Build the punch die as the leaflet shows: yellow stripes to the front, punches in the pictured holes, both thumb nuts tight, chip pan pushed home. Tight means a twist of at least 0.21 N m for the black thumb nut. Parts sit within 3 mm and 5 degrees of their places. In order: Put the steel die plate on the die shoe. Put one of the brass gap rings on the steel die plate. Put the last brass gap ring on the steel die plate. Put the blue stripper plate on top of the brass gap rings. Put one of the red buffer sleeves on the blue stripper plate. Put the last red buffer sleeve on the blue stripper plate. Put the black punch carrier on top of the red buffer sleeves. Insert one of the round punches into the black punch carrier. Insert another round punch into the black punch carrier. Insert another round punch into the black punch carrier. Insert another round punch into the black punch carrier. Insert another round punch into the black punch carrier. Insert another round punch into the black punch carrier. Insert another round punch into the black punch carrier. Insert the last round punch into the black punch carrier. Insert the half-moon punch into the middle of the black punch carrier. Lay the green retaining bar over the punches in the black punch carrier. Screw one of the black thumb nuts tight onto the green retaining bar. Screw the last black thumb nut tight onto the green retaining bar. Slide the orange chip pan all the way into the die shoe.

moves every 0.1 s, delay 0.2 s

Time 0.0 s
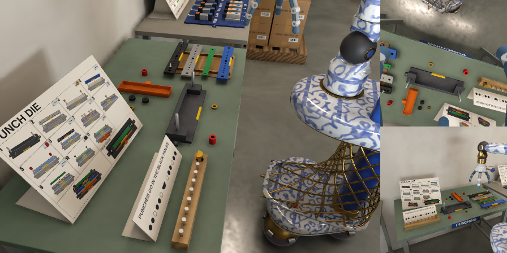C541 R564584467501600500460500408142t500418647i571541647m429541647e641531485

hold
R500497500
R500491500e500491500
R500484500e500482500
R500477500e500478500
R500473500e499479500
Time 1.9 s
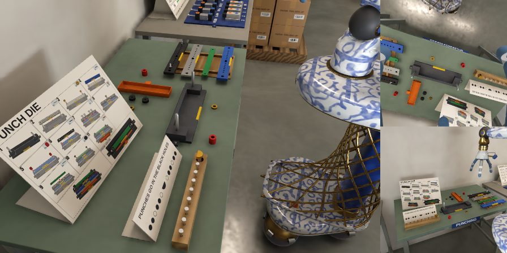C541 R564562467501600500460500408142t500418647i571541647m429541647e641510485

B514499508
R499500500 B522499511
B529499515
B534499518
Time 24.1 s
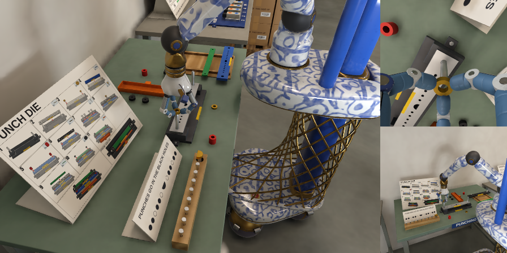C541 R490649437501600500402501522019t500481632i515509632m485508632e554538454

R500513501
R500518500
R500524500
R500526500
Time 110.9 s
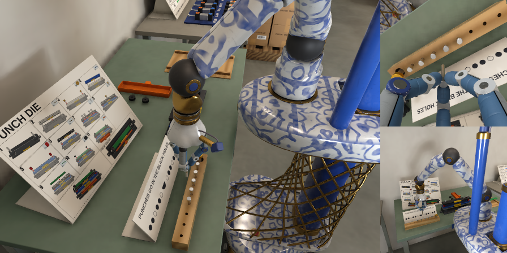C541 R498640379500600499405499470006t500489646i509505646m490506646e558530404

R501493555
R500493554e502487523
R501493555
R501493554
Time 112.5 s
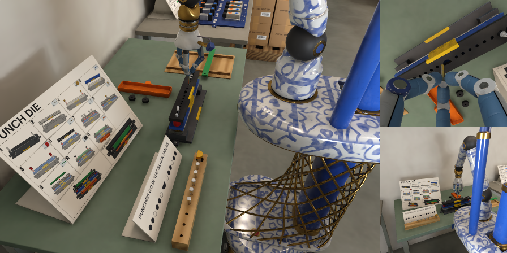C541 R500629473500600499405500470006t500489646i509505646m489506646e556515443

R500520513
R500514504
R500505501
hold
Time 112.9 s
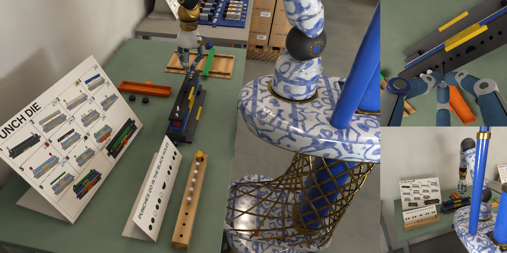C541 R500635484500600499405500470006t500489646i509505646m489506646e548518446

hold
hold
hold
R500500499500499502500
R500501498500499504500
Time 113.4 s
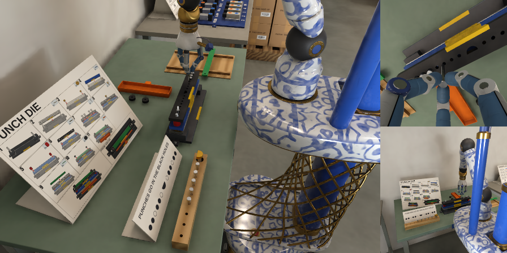C541 R500636484500600499405500470006t500489646i509505646m489506646e547519446

R501502498
R501503499
R500505500
R500506500
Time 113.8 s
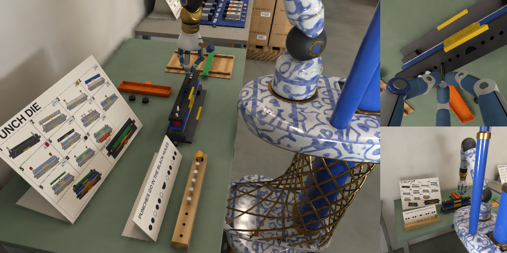C541 R500636483497600499405497469006t500489646i509505646m489506646e548518447

R500504500
hold
hold
R501510500
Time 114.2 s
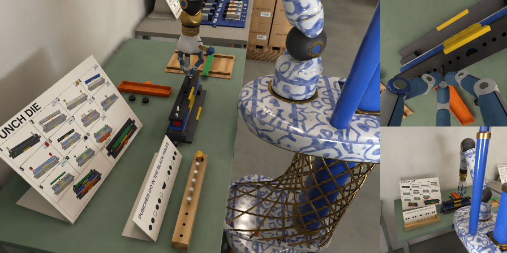C541 R500638483497600499405497469006t500489646i509505646m489506646e547519447

R501520500
R500520500500500501500m515493491e485509501
R500516500
R500509500
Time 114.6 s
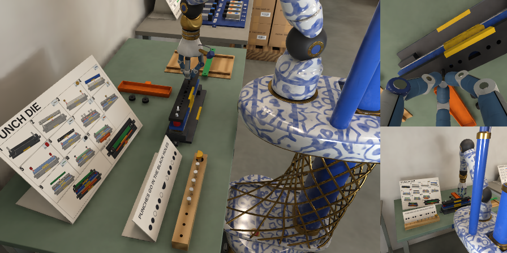C541 R500643483497600499405497469006t500489646i509505646m489506646e543520448

hold
R500500500
hold
Rt500507496i489494493m512494493
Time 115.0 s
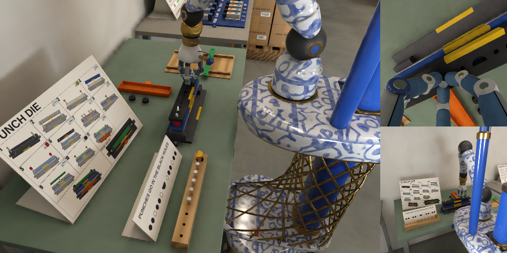C541 R500647483496600499405496469006t500489646i509505646m489506646e540522448

R500501500t500502499i496498498m504498498
Rt500499500i501500500m499500500
R500501500t500499500i501501500m499501500
R500498500t500498500i501501500m499501500
R500486500t500498500i502501500m498501500
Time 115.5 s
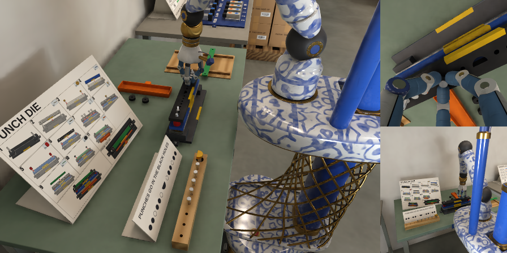C541 R500648483496600499405496469009t500487646i510506647m488506647e540523448

R500473497t500495500i506504500m495503500
R500469484t500489500i511506500m491506500
R499473468t500488500i511507500m490506500
R499486455500500499500
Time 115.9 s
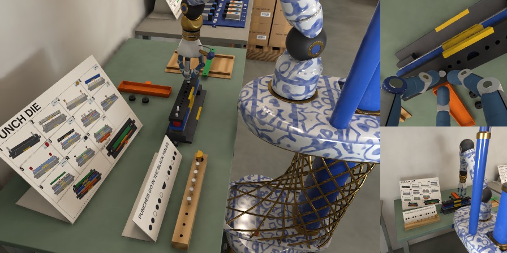C541 R500640482495600499405495469017t500484646i514508646m485508647e544520447

R499500447
R499507445i502501500
R499507444
R500506445499500499500e503503478
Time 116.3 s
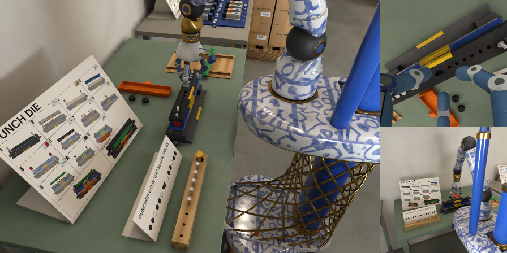C541 R500636462496600500405497469038t500473646i523514647m476513647e554516441

R499507444e502505476
R499507444e502506476
R500507444
R500507445
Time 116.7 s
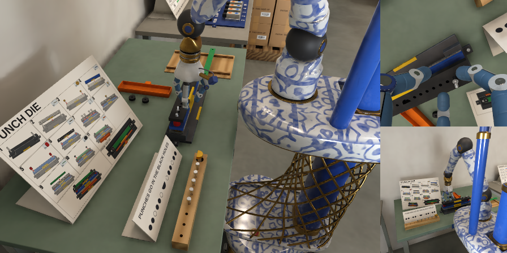C541 R500639438498600500405498469039t500473646i524514647m476514647e556517431

R499507445499500499500
R499507445
R499507445
R500507445
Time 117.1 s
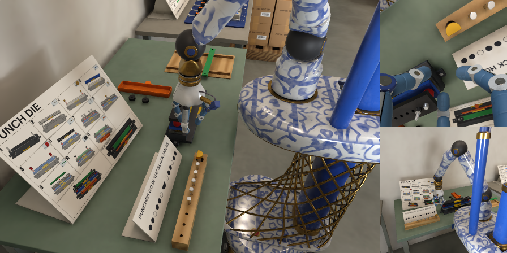C541 R500642413499600501405499470039t500473646i524514647m476514647e557521420

R500507446e502516472
R500507446499500499500e502518472
R499507445e500519474
R499507446e500520475
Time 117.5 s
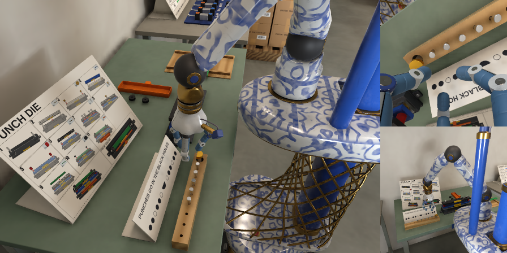C541 R500645389499600501405500470039t500473646i524514647m476514647e557527407

R499509449e499521476
R500515464e496520481
R499520482498500500500e494516487
R499514493e496509494
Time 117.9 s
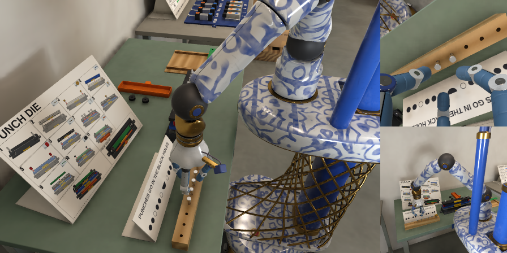C541 R500649367500600501405501470039t500473646i524514647m476514647e558537396

hold
hold
R499500501500500500500
R499500501
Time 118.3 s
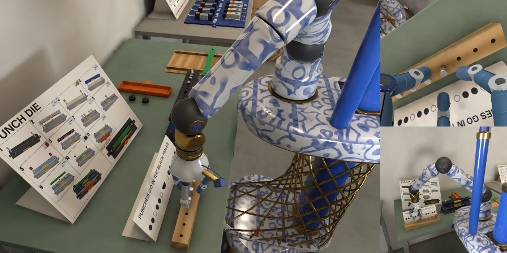C541 R500654363500600499405500470039t500473646i524514647m476514647e556541392

hold
R500500501t500502500i498499500m503499500
R500504501t500504500i496498500m505498500
R500508501
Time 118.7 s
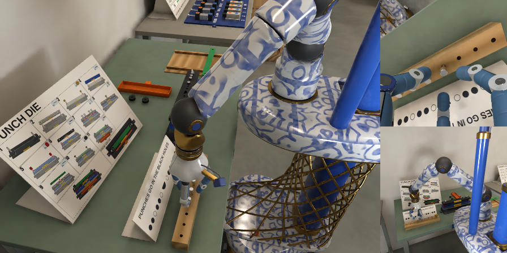C541 R499654364501600500405500470039t500473646i524514647m476514647e556541392

R500511500t500504501i496497500m505497500
R500512500t500504501i496497500m504497500
R500511500t500504500i496497500m504497500
R500508500t500506500i496498500m505497500
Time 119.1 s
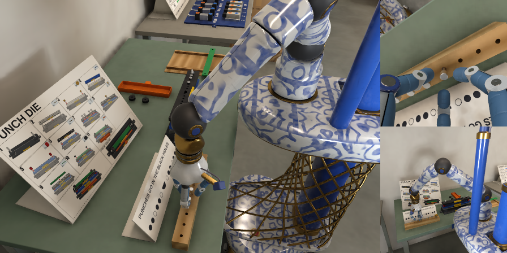C541 R499658364501600500405500470028t500478647i520511647m481511647e555543391

R500504500t500506500i496498500m505497500
Rt500505500i496498500m505497500
Rt500506500i496498500m505497500
Rt500506500i495498500m505497500
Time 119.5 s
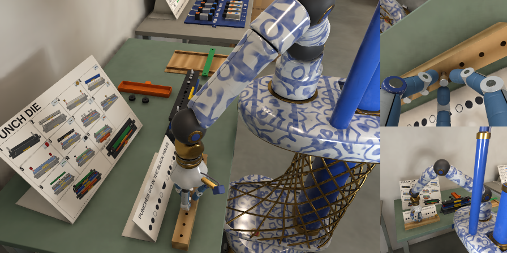C541 R499661364501600500405500470016t500484647i515509647m487508647e554545390

Rt500505500i495497500m505497500
R500498500t500502499i498499499m503499499
R500489500t500505497i493495496m508495495
R500477501t500510494i487492492m513492491
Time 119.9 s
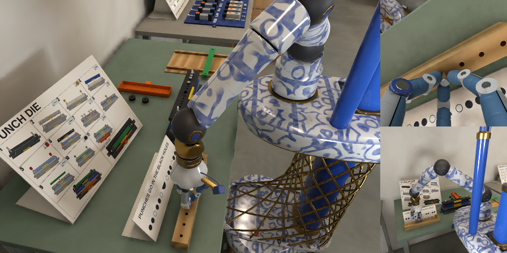C541 R499661364500600500405500470009t500489648i512507648m490506648e554545390

R501469502t500512493i485491490m516491489
R501465505m515492490
R499468520
R499473537m514492491
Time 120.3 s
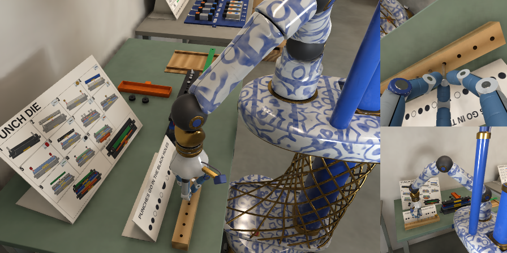C541 R500650364500600499405500470006t500489646i511506646m492505646e556540393

R499482548e506478524
R500489553
R500492554501500500500
R500493554
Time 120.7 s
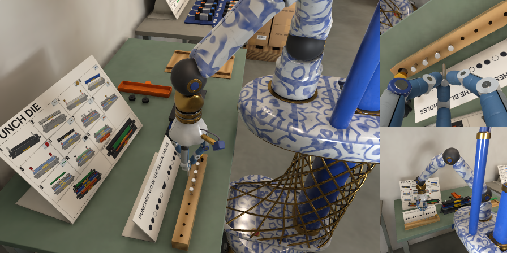C541 R499640381500600499405500470006t500489646i511506646m492505646e559530403

R500493555
R500492555
R500492555
R499493555
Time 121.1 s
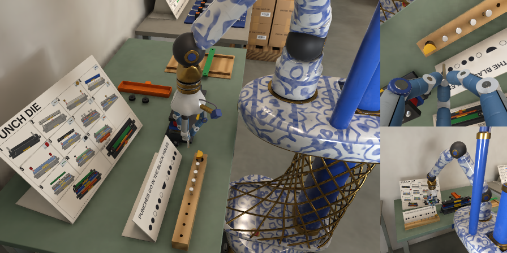C541 R499637404500600499405499469006t500489646i511506646m492505646e559522415

R499493555e500493520
R500493555
R500493554
R500493554
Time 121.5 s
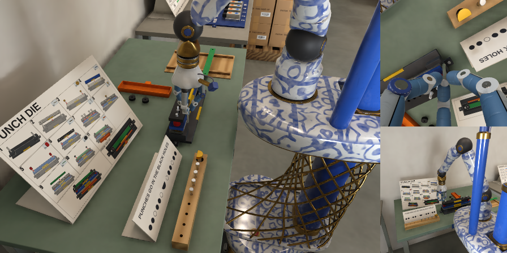C541 R499634428500600498405499469006t500489646i511506646m492505646e559517427

R500492554
R500492554
R499493555
R500494555e489502510
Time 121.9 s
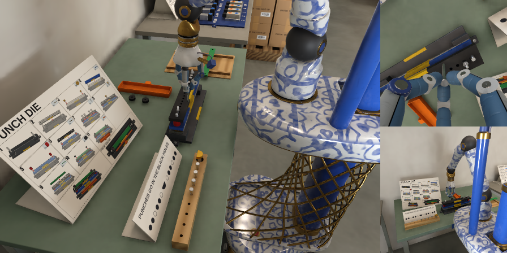C541 R499631452500600498405499469006t500489646i511506646m492505646e559515436

R500499551
R500505545
R500514530501500499500
R501520514
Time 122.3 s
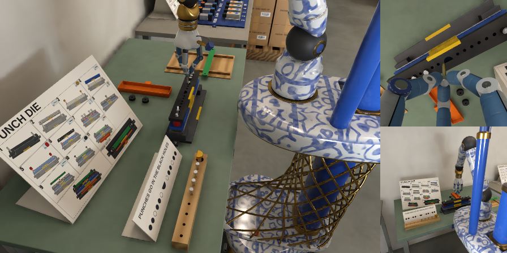C541 R499630474500600498405499469006t500489646i511506646m492505646e554516442

R500515504i485492491m513491491
hold
hold
hold
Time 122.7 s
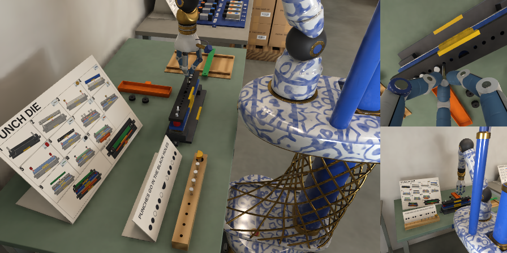C541 R499636480501600499405500469006t500489646i511506646m492505646e547519444

hold
R500501500500500501500
R500504500500500502500
R500506500
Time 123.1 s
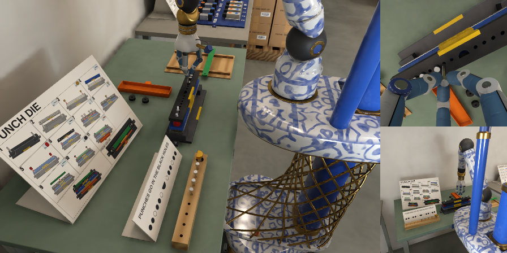C541 R499636480500600499405500469006t500489646i511506646m491505646e547519444

R501506499
R500504500
R500501500
hold
